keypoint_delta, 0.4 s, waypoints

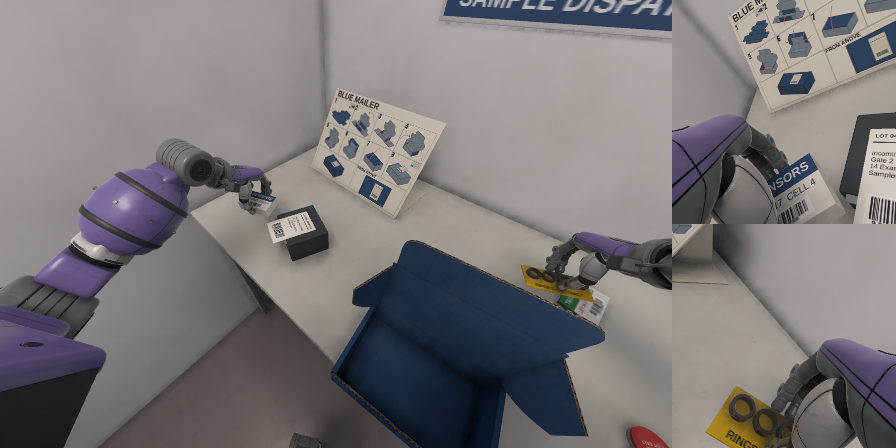R 433 384 222, 0 100 1, 31 0 95, 24, tips 14 26 125, 23 65 125, 6 65 125, -10 43 56. L -209 404 459, 3 100 8, -35 8 -93, 49, tips 15 -14 124, 23 -77 125, 6 -78 125, -10 -42 56. Base. Head 12 47. Camera 1382, 0 73 68, 100 0 0

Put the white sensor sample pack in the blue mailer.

R500499500505500514496500486t502516496i499491497m499494498r500500500 L609480445509501528511498494t501485498i499508499m500507499r500501500 B499500500
